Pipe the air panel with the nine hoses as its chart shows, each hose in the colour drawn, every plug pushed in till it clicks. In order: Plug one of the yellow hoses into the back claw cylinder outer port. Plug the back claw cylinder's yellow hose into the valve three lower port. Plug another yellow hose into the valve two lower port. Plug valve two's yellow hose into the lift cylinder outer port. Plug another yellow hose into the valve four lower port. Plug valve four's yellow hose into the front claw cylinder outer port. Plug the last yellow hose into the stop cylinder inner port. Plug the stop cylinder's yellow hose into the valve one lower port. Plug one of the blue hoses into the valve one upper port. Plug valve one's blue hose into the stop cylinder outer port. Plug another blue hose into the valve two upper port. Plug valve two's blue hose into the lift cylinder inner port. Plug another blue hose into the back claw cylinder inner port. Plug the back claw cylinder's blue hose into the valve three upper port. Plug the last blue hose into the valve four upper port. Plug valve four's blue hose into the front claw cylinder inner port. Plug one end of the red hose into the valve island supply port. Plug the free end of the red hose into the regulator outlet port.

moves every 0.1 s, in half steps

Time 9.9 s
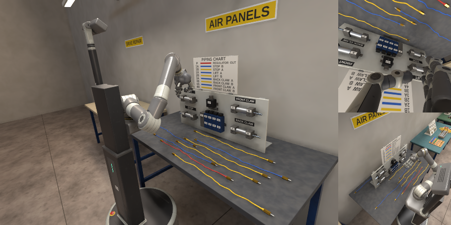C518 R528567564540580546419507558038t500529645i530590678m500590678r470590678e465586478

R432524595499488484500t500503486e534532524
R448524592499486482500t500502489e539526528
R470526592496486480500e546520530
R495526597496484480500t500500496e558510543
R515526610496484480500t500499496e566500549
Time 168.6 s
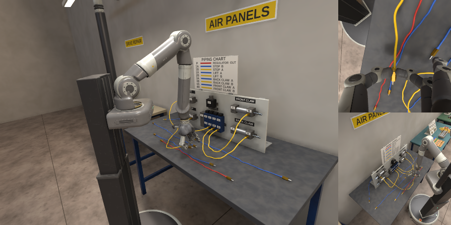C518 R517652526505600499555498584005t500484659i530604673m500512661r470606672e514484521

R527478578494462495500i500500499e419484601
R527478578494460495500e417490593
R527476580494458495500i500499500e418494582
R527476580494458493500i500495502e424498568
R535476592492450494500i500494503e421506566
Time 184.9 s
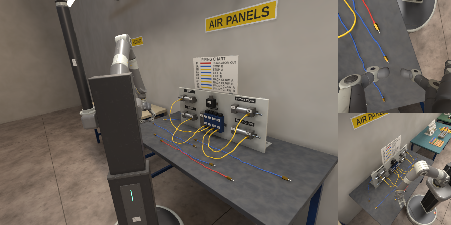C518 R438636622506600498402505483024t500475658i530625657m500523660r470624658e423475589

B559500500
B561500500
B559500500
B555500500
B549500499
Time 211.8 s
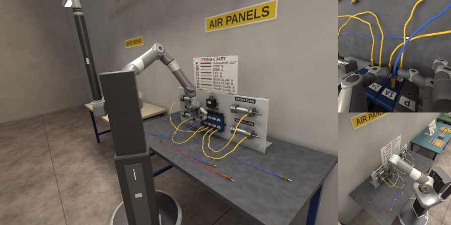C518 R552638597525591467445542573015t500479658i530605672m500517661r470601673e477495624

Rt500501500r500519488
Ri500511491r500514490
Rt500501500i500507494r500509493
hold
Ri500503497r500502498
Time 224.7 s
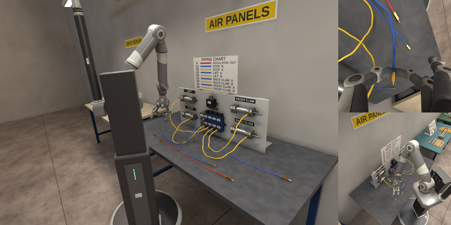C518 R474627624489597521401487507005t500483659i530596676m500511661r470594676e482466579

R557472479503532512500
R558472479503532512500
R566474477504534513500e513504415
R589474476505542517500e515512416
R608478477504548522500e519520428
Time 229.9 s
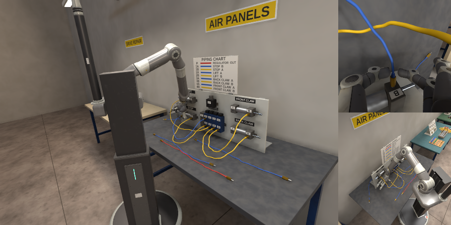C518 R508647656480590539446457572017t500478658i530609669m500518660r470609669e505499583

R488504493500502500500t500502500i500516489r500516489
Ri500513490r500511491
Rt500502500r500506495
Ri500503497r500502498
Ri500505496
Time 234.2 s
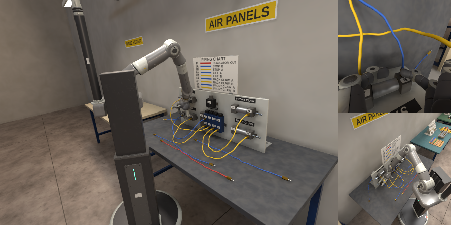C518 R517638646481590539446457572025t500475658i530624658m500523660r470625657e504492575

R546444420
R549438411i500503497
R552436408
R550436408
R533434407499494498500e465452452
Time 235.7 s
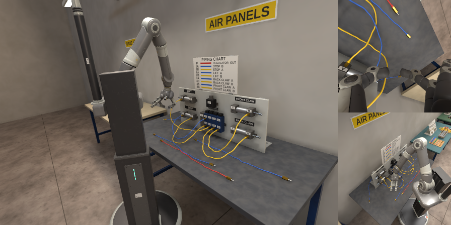C518 R481611631487596525402483513024t500475658i530622659m500523660r470625657e475457568

R422500598497444482500e473500587
R428502602497444482500e478508588
R433506605497444482500e486518587
R450520608496442485500e496536593
R472536610496444485500e502552599
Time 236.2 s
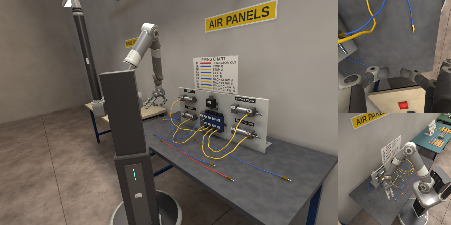C518 R464615660491598515409499459024t500475658i530622659m500523660r470625657e470461594

R492552609494444487500e510568599
R510562605494446487500e517582595
R521568600495448489500e521592586
R526570597495450491500e516598579
R526572599495452491500e510602572
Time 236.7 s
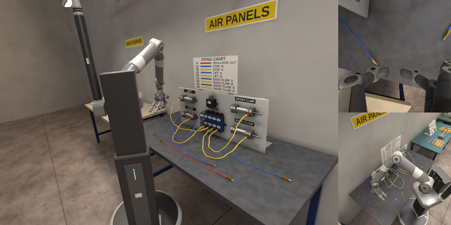C518 R468633688495600506441502419024t500475658i530622659m500523660r470625657e475486619

R526572599495456491500
R526570597496462493500
R526566590498466494500
R518548563501478496500
R512528536501490498500
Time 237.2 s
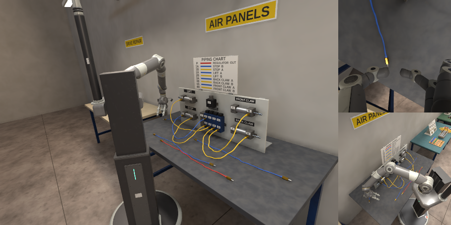C518 R473649711499600500468500405024t500475658i530622659m500523660r470625657e474515635

R509516524501494498500e501538510
R507518523501494498500e520550496
R505520526500494500500e537572483
R509512518500496500500e532560482
Re519526486
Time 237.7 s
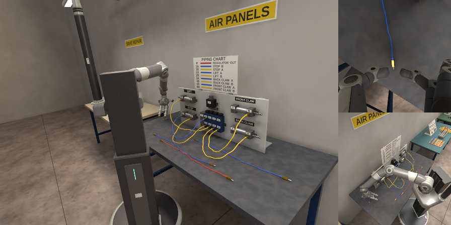C518 R475653716499600500473500404024t500475658i530622659m500523660r470625657e479530634

hold
hold
hold
hold
R500500500
R498500501
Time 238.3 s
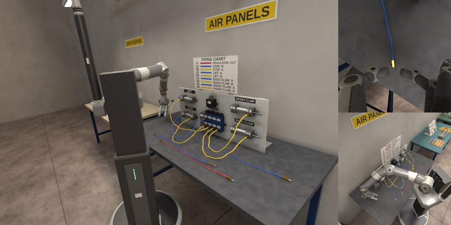C518 R475653716500600500473500404024t500475658i530622659m500523660r470625657e480531633

R496502501 B500500499
R496500501 B500500497
R496500501 B500500496
R494500502500498500500 B500500495
R492500502 B500500494
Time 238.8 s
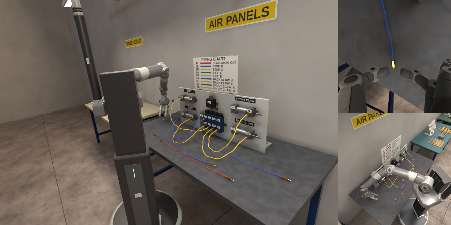C518 R476654716500600500473500404024t500475658i530622659m500523660r470625657e480531633

R490500503500498500500 B500500492
R487500504 B500500491
R483500505500498500500 B500500491
R479500506500496500500 B500500490
R477498507500496500500 B500500488
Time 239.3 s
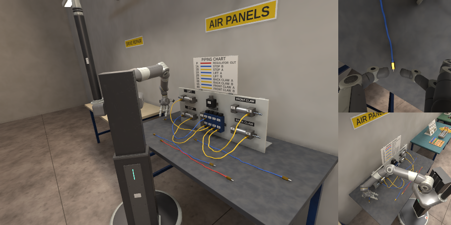C518 R478654716500600500472500404024t500475658i530622659m500523660r470625657e481531633

R477498507500496500500 B500500487
R475500507500496500500 B500500487
R469500509500494500500 B500500486
R467500509500494500500 B500500485
R466500512500494500500 B500500483
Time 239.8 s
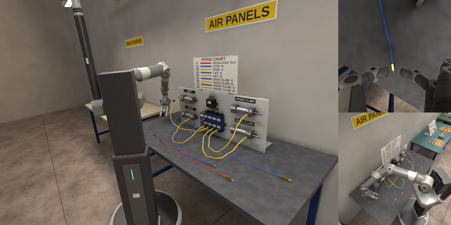C518 R479653715500600500471500404024t500475658i530622659m500523660r470625657e483530632

R466500512500494500500 B500500482
R464500512500494500500 B500500482
R458500512502494499500e488502510 B500500482
R456500513502494499500 B500500481
R456498515500492500500 B500500480
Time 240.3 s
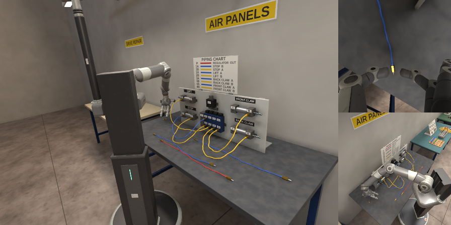C518 R481654714500600501470501405024t500475658i530622659m500523660r470625657e485531631

R454498515500492500500 B500500479
R452500514501492502500 B500500479
R451500516501492502500 B500500478
R451500516500492500500 B500500477
R449500517500492500500 B500500477
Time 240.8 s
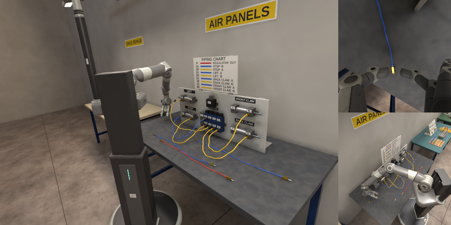C518 R482653714500600501469501405024t500475658i530622659m500523660r470625657e486530631

R447500518500492500500 B500500477
R445500518500490500500e478506519 B500500477
R445500518500490500500e482508516 B500500476
R445500518500492500500 B500500476
R445500518500492500500 B500500476
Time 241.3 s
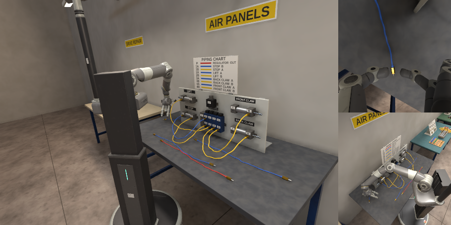C518 R483653714500600500469500405024t500475658i530622659m500523660r470625657e488531630

R443500519500490500500 B500500476
R443500519500490500500 B500500475
R445500518500490500500 B500500475
R445500518501490502500 B500500476
R441500519501490502500 B500500476
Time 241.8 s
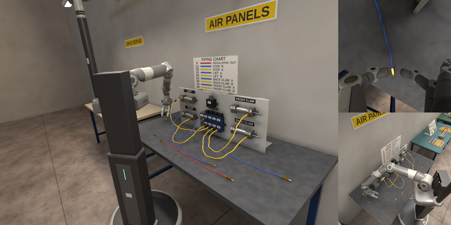C518 R483653714500600500469500405024t500475658i530622659m500523660r470625657e489531630

R441500519500490500500 B500500476
R443500521500490500500e476502517 B500500476
R445498520500492500500e478508519 B500500476
R445500518500492500500 B500500477
R443500519500490500500 B500500477
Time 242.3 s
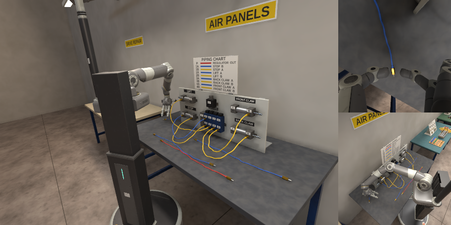C518 R483653714500600500469500405024t500475658i530622659m500523660r470625657e490532630

R443500519500490500500 B500500478
R445500518500492500500 B500500478
R449500517500492500500 B500500478
R451500516500492500500 B500500479
R449500517501492502500 B500500480
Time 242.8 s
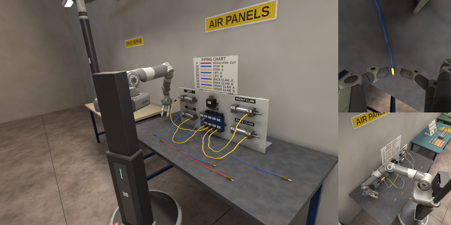C518 R483654714500600500469500405024t500475658i530622659m500523660r470625657e490532630

R449500517501492502500e481504514 B500500481
R453498516500492500500e484506511 B500500481
R454498515500492500500e480502516 B500500482
R456500515500492500500e479498514 B500500483
R456500515500492500500e481502514 B500500484
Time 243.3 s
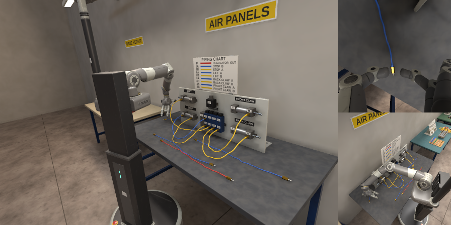C518 R482654714500600500469500405024t500475658i530622659m500523660r470625657e491533630

R458500514500494500500 B500500484
R462500513500494500500 B500500485
R464498512502494499500 B500500486
R466498512502494499500 B500500488
R468500511500494500500 B500500489
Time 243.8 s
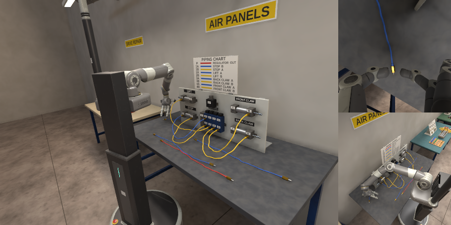C518 R481653714500600501470501405024t500475658i530622659m500523660r470625657e491533630

R469500509500494500500 B500500490
R473500508500496500500 B500500490
R476500509500496500500 B500500491
R478500509500496500500 B500500493
R479500506 B500500494
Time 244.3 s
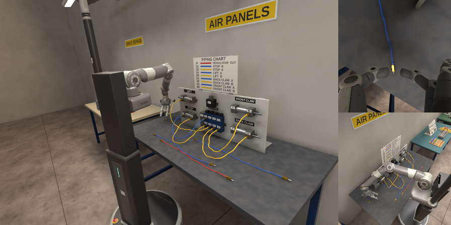C518 R480654715500600500471500404024t500475658i530622659m500523660r470625657e490533631

R481500506500498500500 B500500495
R487500504500496500500 B500500496
R488498503 B500500497
R490498503
R492500502
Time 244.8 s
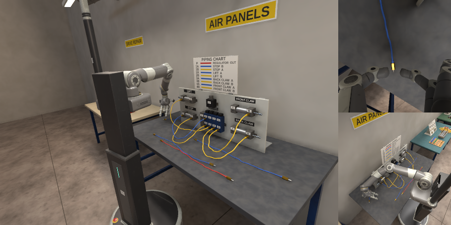C518 R478653715500600500471500404024t500475658i530622659m500523660r470625657e489533631

R494500502501498502500
R494500502
hold
hold
hold
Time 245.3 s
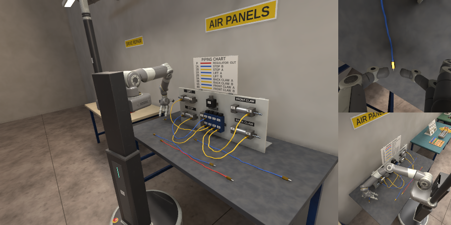C518 R477653716499600500472500404024t500475658i530622659m500523660r470625657e489533632

R495532506500498500500
R490562509499496498500
R490568507
R495556506
R498544501500500500500
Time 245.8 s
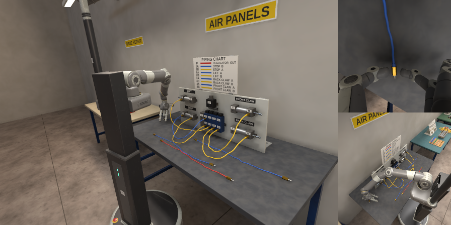C518 R475668718500600500474500403024t500475658i530622659m500523660r470625657e484544635

R500534500
R500520500
R500506500
hold
hold
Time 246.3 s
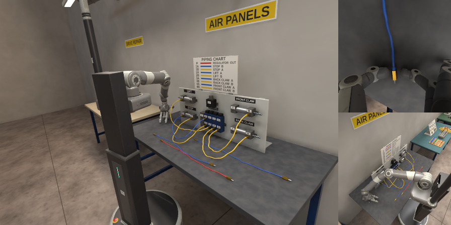C518 R475671718500600500474500403024t500475658i530622659m500523660r470625657e482548636

hold
Rt500504500i500502498m500496500
Rt500505500m500495500
Rm500495500
Rt500504500i500503497m500495500
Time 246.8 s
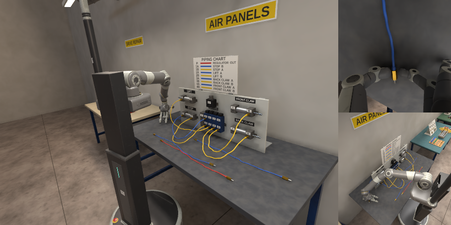C518 R475671718500600500474500403015t500479658i530621660m500518660r470625657e482548636

Rm500495500
Rt500503500m500495500
Rt500503500m500495500
Rt500504500m500495500
Rt500499500m500499500
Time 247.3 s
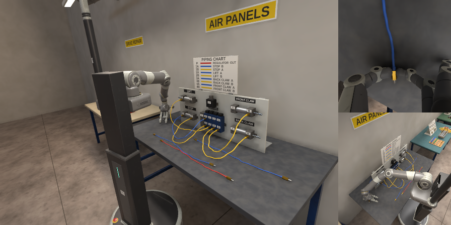C518 R475671718500600500474500403007t500483659i530621661m500513661r470625657e482548636

Rt500505496i500502498m500490494r500497503
Rt500512492i500499501m500480486r500493506
Rt500517489i500495504m500474481r500493506
Ri500493505r500492506
Rt500518489i500492506m500473481r500492506
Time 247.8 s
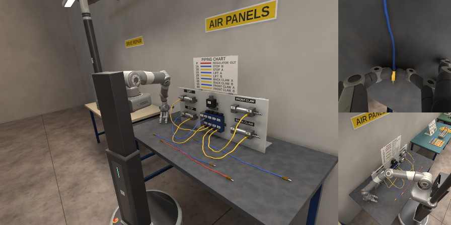C518 R475671718500600500474500403005t500483658i530614666m500512660r470616664e482548636

Ri500492505r500492506
Ri500492505r500492505
Ri500492505r500492505
Ri500492505r500492505
Ri500492505r500492505
